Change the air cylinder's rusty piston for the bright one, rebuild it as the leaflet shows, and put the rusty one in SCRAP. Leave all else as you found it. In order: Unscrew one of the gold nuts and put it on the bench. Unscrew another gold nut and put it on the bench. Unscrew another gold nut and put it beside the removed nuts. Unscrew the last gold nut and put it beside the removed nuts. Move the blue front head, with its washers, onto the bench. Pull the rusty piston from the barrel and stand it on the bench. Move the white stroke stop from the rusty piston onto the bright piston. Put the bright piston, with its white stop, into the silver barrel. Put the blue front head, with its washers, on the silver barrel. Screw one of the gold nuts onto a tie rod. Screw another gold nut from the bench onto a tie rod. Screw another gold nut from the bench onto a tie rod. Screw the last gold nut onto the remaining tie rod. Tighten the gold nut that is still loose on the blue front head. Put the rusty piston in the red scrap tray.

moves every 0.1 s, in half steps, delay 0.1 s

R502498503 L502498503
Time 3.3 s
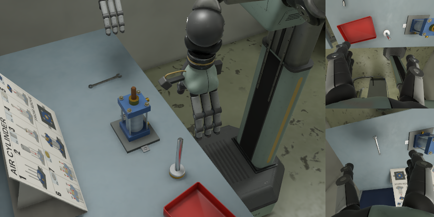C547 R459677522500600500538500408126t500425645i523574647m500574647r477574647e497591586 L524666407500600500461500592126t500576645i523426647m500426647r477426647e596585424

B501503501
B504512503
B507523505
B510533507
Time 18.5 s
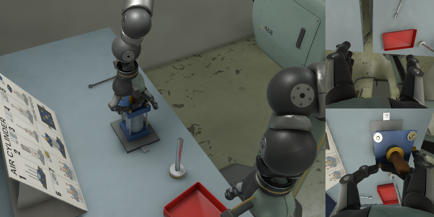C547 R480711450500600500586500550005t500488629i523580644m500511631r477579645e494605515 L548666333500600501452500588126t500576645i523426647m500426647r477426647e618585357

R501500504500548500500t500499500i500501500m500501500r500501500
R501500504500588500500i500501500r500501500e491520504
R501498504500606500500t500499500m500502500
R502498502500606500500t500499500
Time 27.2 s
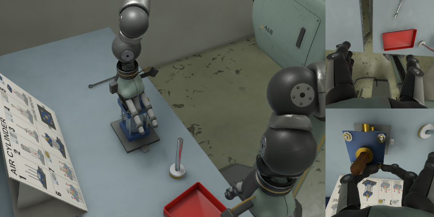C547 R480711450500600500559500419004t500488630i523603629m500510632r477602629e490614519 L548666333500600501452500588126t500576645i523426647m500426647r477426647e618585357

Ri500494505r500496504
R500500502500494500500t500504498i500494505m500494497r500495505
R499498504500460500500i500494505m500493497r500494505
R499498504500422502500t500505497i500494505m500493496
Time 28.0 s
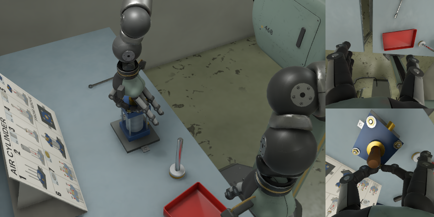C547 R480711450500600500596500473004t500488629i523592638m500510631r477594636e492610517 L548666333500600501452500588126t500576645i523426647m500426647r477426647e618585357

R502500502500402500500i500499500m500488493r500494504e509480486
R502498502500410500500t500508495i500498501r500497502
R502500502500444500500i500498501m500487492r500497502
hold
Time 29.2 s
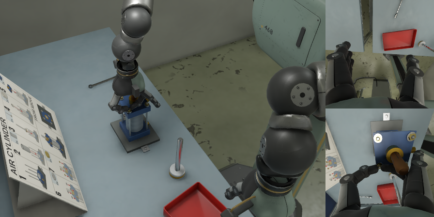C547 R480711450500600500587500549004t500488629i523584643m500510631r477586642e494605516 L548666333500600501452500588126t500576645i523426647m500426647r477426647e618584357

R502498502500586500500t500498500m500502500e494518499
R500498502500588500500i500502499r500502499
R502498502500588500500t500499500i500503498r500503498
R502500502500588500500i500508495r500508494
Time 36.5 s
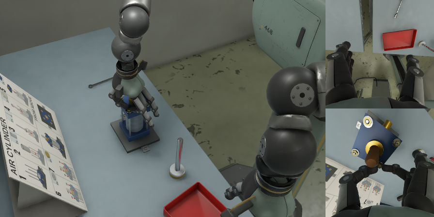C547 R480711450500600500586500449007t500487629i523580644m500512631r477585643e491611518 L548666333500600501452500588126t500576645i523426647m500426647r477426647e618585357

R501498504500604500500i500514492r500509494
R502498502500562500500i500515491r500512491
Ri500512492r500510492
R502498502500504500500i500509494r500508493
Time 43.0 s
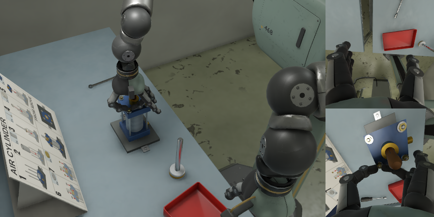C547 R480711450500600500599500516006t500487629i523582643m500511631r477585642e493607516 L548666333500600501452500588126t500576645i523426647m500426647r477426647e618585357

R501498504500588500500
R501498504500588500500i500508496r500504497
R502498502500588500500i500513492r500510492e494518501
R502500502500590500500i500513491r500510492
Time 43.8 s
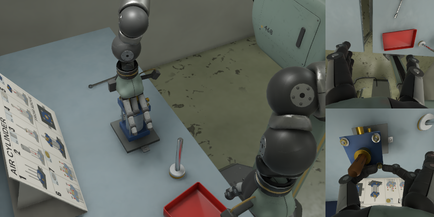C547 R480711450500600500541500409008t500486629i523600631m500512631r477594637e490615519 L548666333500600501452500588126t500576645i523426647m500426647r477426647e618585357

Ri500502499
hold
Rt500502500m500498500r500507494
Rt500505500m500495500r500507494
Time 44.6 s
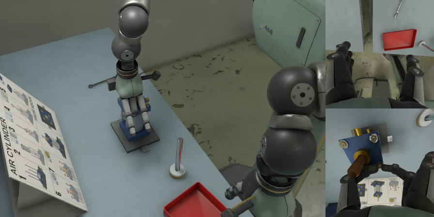C547 R480711450500600500538500408005t500488630i523601631m500511631r477602630e490615519 L548666333500600501452500588126t500576645i523426647m500426647r477426647e618585357

R502500502500494500500i500498502m500493497r500497503
R502498502500454500500t500505497i500498502m500493496r500496503e504490493
R502498502500412500500i500497502m500492496r500496503
R502498502500394502500t500506497i500496503m500491495r500496503e508478489
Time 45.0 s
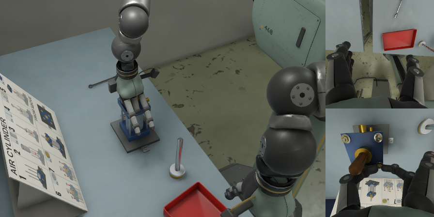C547 R480711450500600500559500420005t500488629i523598634m500511631r477597634e491614518 L548666333500600501452500588126t500576645i523426647m500426647r477426647e618585357

R502498502498390500500i500496503r500494504
R502498502498390500500t500507496i500494504m500490494r500493505e510476490
R502498502500390500500m500489494r500493504
R502498502500390502500i500495503m500488493r500493504
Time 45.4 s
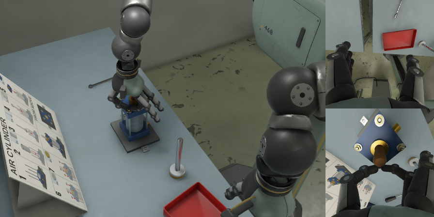C547 R480711450500600500600500490005t500488629i523592638m500511631r477591638e492609517 L548666333500600501452500588126t500576645i523426647m500426647r477426647e618585357

R502498502500400500500t500508495i500494504m500487492r500494504
R502500502500438500500i500493504r500493504
R502500502500478500500
hold
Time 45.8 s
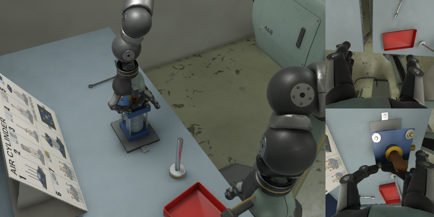C547 R480711450500600500588500547005t500488629i523584642m500511631r477583643e494605515 L548666333500600501452500588126t500576645i523426647m500426647r477426647e618585357

Ri500497501r500498501
Rt500506496m500490494
R502500502500502500500t500502499i500501500m500496498r500499500
R502500502500510500500t500499500i500502499m500501500r500501500
R502500502500544500500
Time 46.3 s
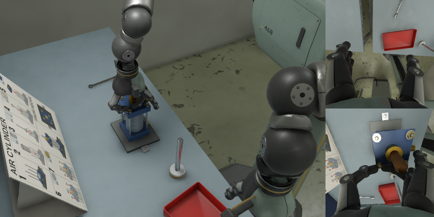C547 R480711450500600500588500547005t500488629i523582643m500511631r477579645e494605515 L548666333500600501452500588126t500576645i523426647m500426647r477426647e618585357

R502498502500578500500t500498500
R499498504500590500500m500501500
R501500504500594500500t500499500i500506497m500501500r500506496
R502500502500594500500i500512493r500510494
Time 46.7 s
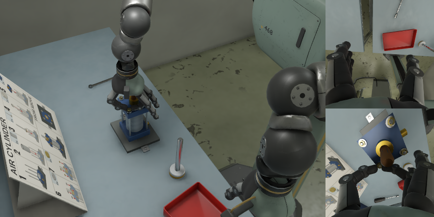C547 R480711450500600500600500491008t500486629i523583643m500512631r477581644e492609517 L548666333500600501452500588126t500576645i523426647m500426647r477426647e618585357

R502498502500596500500i500513491r500512492e494518501
R502498502500594500500i500511492r500512491
R502498502500586500500i500509493r500511492
R501500504500554500500i500506495r500509493
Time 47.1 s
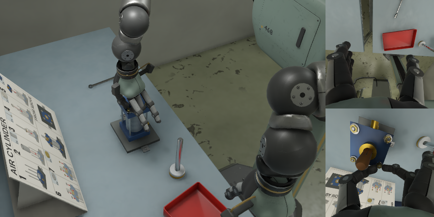C547 R480711450500600500569500428008t500486629i523597634m500512631r477595635e491613518 L548666333500600501452500588126t500576645i523426647m500426647r477426647e618585357

R501498504500520500500i500503497
R502498502
Rr500502498
Ri500501499r500503497
hold
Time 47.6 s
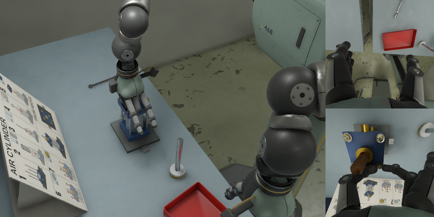C547 R480711450500600500557500418008t500486629i523602629m500512631r477600632e490615519 L548666333500600501452500588126t500576645i523426647m500426647r477426647e618585357

Rt500504500m500496500
Rt500505500m500494500
Rt500505500
Rt500501499m500497498r500503498
Rt500503497i500497502m500494495r500501499
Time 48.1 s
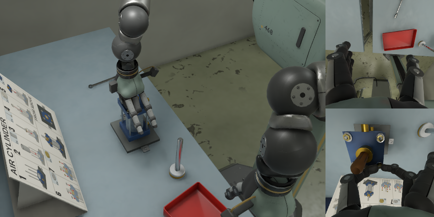C547 R480711450500600500557500418004t500488630i523602629m500510632r477600632e490615519 L548666333500600501452500588126t500576645i523426647m500426647r477426647e618585357

Ri500496503r500499501
R500500502500476500500t500504497i500496503m500493496r500496503
R502498502500436502500t500505497i500497502m500492496r500495504e506484491
R502498502500410502500i500497503m500491496r500495504
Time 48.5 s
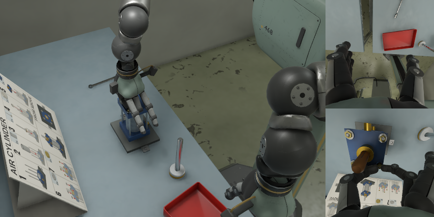C547 R480711450500600500568500426004t500488629i523598632m500510631r477598633e490615519 L548666333500600501452500588126t500576645i523426647m500426647r477426647e618585357

R502500502500402500500t500506497i500497503r500494505
R502500502500402500500i500496503m500490495r500494504e508480489
R502500502500402500500t500507496i500493505m500489494r500496503
R502500502500402500500
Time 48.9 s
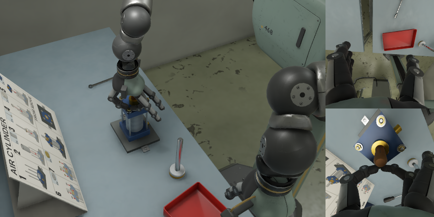C547 R480711450500600500600500492004t500488629i523594635m500510631r477591638e492610517 L548666333500600501452500588126t500576645i523426647m500426647r477426647e618585357

R502500502500402500500t500508495i500493504m500488493r500496502e509480487
R502500502500422500500i500493504m500487492r500497502
R502500502500464500500i500493504r500496502
Ri500495503r500495503
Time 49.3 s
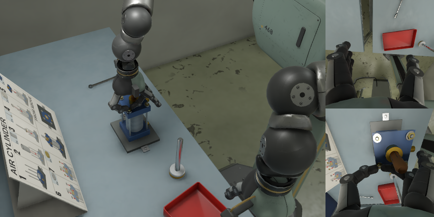C547 R480711450500600500586500551004t500488629i523586640m500510631r477588640e494605516 L548666333500600501452500588126t500576645i523426647m500426647r477426647e618584357

Ri500495503
R502500500500500500500i500495503r500495502
hold
Ri500497501r500497501
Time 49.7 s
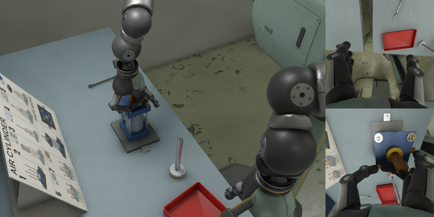C547 R480711450500600500585500552004t500488629i523580644m500510631r477582643e494605516 L548666333500600501452500588126t500576645i523426647m500426647r477426647e618584357

R502498502r500496502
hold
hold
hold
R502500500500502500500t500505497m500492496
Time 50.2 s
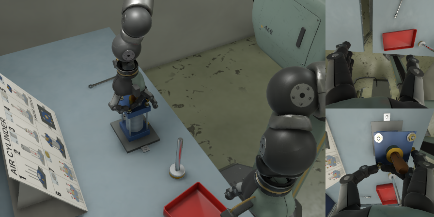C547 R480711450500600500585500552004t500488629i523578645m500510631r477578645e494605516 L548666333500600501452500588126t500576645i523426647m500426647r477426647e618584357

R502500500500510500500t500501499m500498499r500501500
R502500500498540500500t500499500m500501500
R500500500498572500500
R500500502500586500500t500498500m500501500
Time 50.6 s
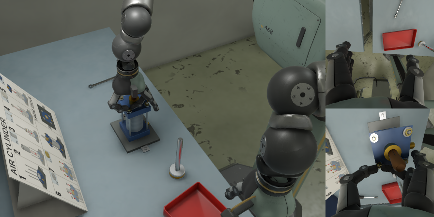C547 R480711450500600500594500533005t500488629i523578645m500510631r477579645e493606516 L548666333500600501452500588126t500576645i523426647m500426647r477426647e618584357

R502500502502586500500m500501500e494518499
R502500502500588500500i500502499m500501500r500501499
R502498502500588500500m500502500
R501498504500586500500i500510495m500501500r500510495
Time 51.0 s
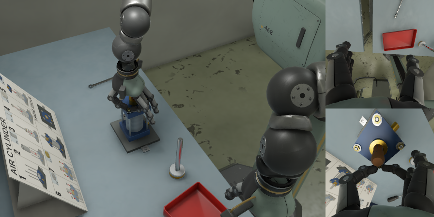C547 R480711449500600500594500467008t500486629i523579644m500512631r477579645e492611518 L548666333500600501452500588126t500576645i523426647m500426647r477426647e618585357

R501500504500586500500i500516491r500514492e494518499
R502498502500588500500i500514491r500514492
R502498502500582500500i500512492m500499500r500510493e499506496
R502500502500550500500i500508494r500510492
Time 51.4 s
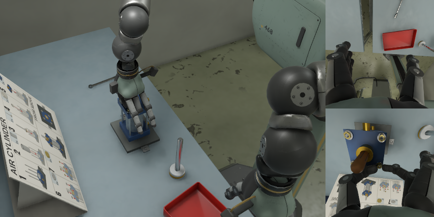C547 R480711450500600500554500416008t500486629i523593636m500512631r477593637e490615519 L548666333500600501452500588126t500576645i523426647m500426647r477426647e618584357

Ri500506495r500508493
R502498502500502500500i500504496
hold
Rt500502500i500502498m500498500
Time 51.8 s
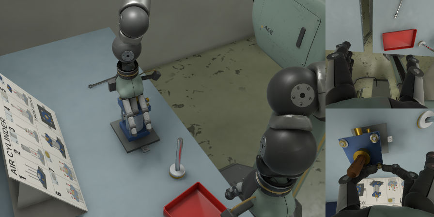C547 R480711450500600500541500409008t500486629i523601630m500512631r477602630e490615519 L548666333500600501452500588126t500576645i523426647m500426647r477426647e618584357

Rt500505500m500494500
Ri500501500
Rt500501499m500497498
Rt500503497i500498502m500494495r500497503
Ri500494505r500496504
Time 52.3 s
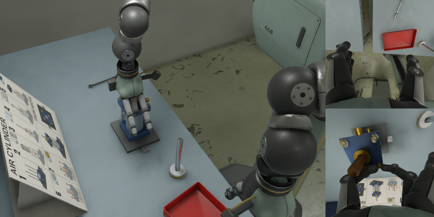C547 R480711450500600500541500409005t500487630i523603628m500510632r477602629e490614519 L548666333500600501452500588126t500576645i523426647m500426647r477426647e618584357

R502500502500492500500t500505497i500494505m500493496r500494505
R502498502500454500500i500494505m500492496
R502498502500412500500t500506497i500494505m500491496r500496503e508478491
R502498502500394500500i500494505m500490495r500494504
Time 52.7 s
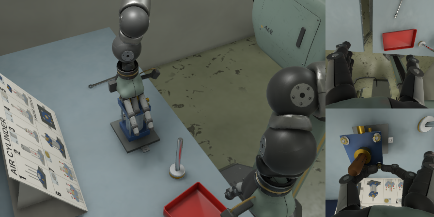C547 R480711450500600500555500416005t500487629i523597634m500510631r477597634e491614518 L548666333500600501452500588126t500576645i523426647m500426647r477426647e618584357

R502498502500390500500t500507496i500495504r500493505
R500500502498390500500i500498502m500489494r500493504
R500500502498390500500t500508495m500488493r500494504e511476488
R500500502500390502500m500487492r500494503
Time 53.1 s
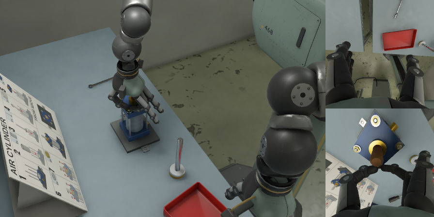C547 R480711450500600500599500483005t500487629i523592638m500510631r477590639e492609517 L548666333500600501452500588126t500576645i523426647m500426647r477426647e618585357

R500500502500398502500t500509495i500499500m500486492r500493504
R500500500500438500500e501498494
R500500500500480500500r500495503
hold
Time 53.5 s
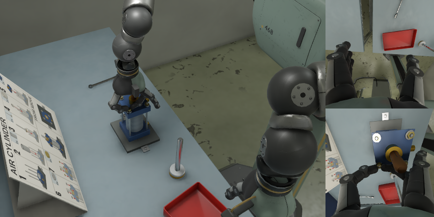C547 R480711450500600500587500549005t500487630i523587641m500510631r477582643e494605516 L548666333500600501452500588126t500576645i523426647m500426647r477426647e618584357

hold
R502498502500500500500i500504498
hold
hold
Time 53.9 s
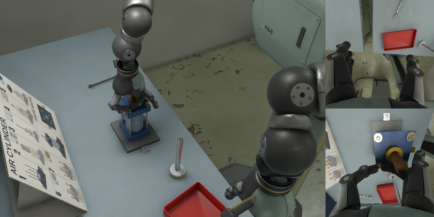C547 R480711450500600500586500551005t500488630i523586642m500510632r477579645e494605516 L548666333500600501452500588126t500576645i523426647m500426647r477426647e618584357

hold
R502500500500504500500t500507495m500488493
R500500500500512500500t500503498i500499500m500495497
R500500500500544500500t500499500m500500501
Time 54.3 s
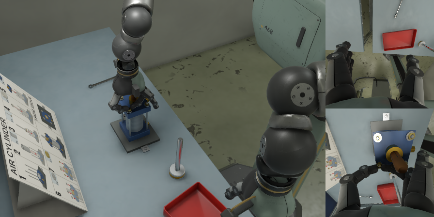C547 R480711450500600500587500549005t500488630i523589640m500510632r477579645e494605516 L548666333500600501452500588126t500576645i523426647m500426647r477426647e618584357

R500500500500582500500m500501500
R500500502500600500500t500498500i500500501m500501500
R501500504500600500500i500499501m500502499e491522504
R501500504500600500500i500499501m500502500
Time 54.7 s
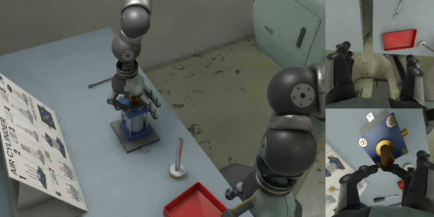C547 R480711449500600500600500491007t500487630i523588641m500511632r477579645e492609517 L548666333500600501452500588126t500576645i523426647m500426647r477426647e618584357

R502500502500600500500i500501500
R502500502500600500500i500507496r500509495e494522501
R502498502500592500500i500508494m500500499r500514492
R502498502500558500500t500500499i500506496m500499499r500517489
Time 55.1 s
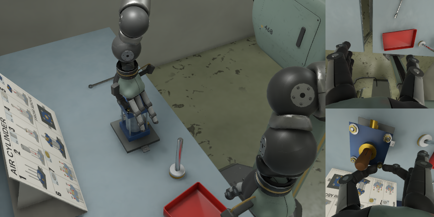C547 R480711449500600500567500426009t500486629i523590639m500513632r477584643e491613518 L548666333500600501452500588126t500576645i523426647m500426647r477426647e618584357

R501498504500522500500i500508494
Rt500501500i500508493r500510492
hold
Rt500501500i500504496m500498500r500505496
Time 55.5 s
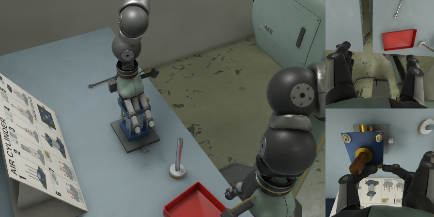C547 R480711450500600500552500415008t500486629i523599633m500512631r477599632e490615519 L548666333500600501452500588126t500576645i523426647m500426647r477426647e618584357

Rt500505500m500495500
Rm500495500
Rm500499500
Rt500501498i500504497m500496497
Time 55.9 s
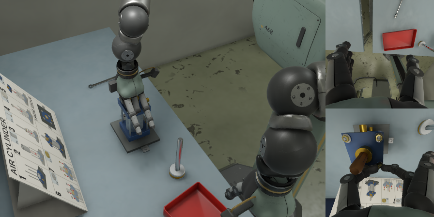C547 R480711450500600500553500415004t500488630i523598633m500510632r477603629e490615519 L548666333500600501452500588126t500576645i523426647m500426647r477426647e618584357

Rt500504496i500501499m500491494r500497503
Rt500506495i500497502m500487492r500494505
R502500502t500507495i500494505r500492506
R502500502500492500500i500494505r500494505
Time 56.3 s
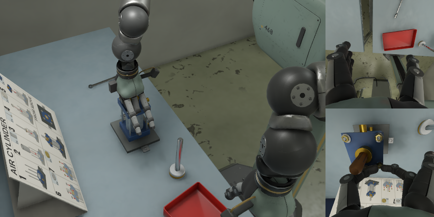C547 R480711450500600500553500415004t500488629i523598633m500510631r477599633e490615519 L548666333500600501452500588126t500576645i523426647m500426647r477426647e618584357

R502500502500456500500i500494505r500494505
R502500502500418500500i500494504r500493505e506482491
R502500502500402500500r500494504
R502500502500398500500
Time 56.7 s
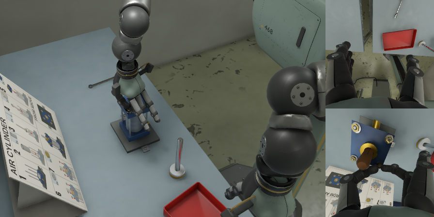C547 R480711450500600500583500444004t500488629i523590639m500510631r477590639e491613518 L548666333500600500452500588126t500576645i523426647m500426647r477426647e618584357

R502500502500396500500i500495503r500496502e508480489
R502500502498398500500
R502500502498398500500i500495503r500496502
R500500502500404500500r500495502e511478486
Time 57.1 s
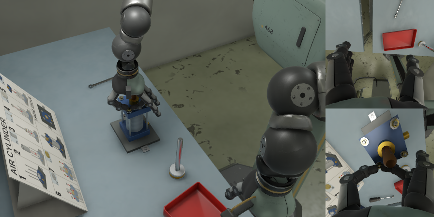C547 R480711450500600500598500519004t500488629i523586642m500510631r477586642e492608517 L548666333500600501452500588126t500576645i523426647m500426647r477426647e618584357

R500500502500440500500
Ri500498501r500495502
hold
hold
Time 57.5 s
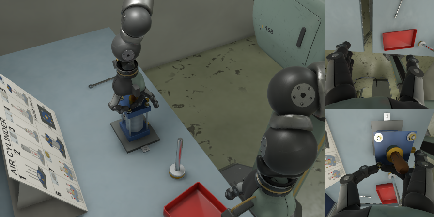C547 R480711450500600500585500553004t500488629i523583643m500510631r477580644e494605516 L548666333500600501452500588126t500576645i523426647m500426647r477426647e618584357

Rt500504498m500493497
R502500502500510502500t500499500i500501500m500499500r500501499
R502500502500542500500m500501500
R500500502500574500500t500499500
R500500502500588500500t500499500m500502500r500501500
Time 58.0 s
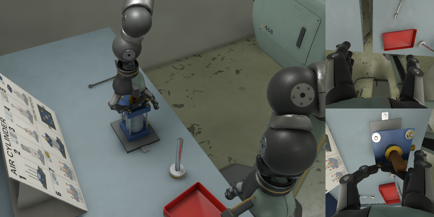C547 R480711450500600500591500541005t500487629i523584643m500510631r477579644e493606516 L548666333500600501452500588126t500576645i523426647m500426647r477426647e618584357

R502500502500590500500e492522500
R502500502500588500500i500501499
R502498502500588500500
R502498502500590498500i500505496r500506497e494518499
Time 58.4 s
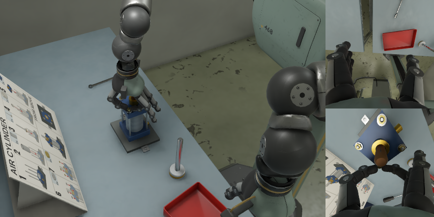C547 R480711450500600500597500475007t500487629i523584643m500512631r477581644e492611518 L548666333500600501452500588126t500576645i523426647m500426647r477426647e618584357

R501498504500588498500i500508495r500510495
R501498504500588500500i500511492r500513492
R502500502500582500500i500512492r500513491e499510496
R502498502500550500500i500510492r500511492
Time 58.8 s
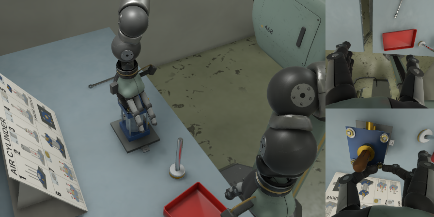C547 R480711450500600500559500419007t500487629i523591638m500512631r477590639e490615519 L548666333500600501452500588126t500576645i523426647m500426647r477426647e618584357

R502498502500518500500r500508494
hold
Ri500502498r500502498
R502498502t500502500m500498500
